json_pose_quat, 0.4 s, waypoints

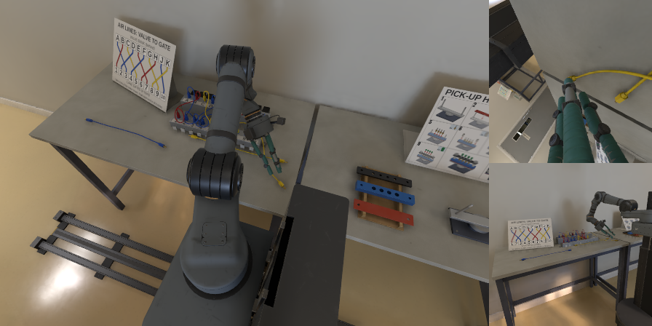R 13 -404 53, -59 48 -64, 50 -40 -76, 30. Base. Camera -36 100 797, 19 -54 -82, -95 -32 0
{"arm": {"position": [0.013, -0.404, 0.053], "rotation": [0.381, -0.818, -0.391, 0.179], "gripper": 0.030}, "base": [0.000, 0.000, 0.000]}

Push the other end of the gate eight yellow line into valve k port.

{"arm": {"position": [-0.016, -0.383, 0.025], "rotation": [0.370, -0.813, -0.409, 0.188], "gripper": 0.026}}
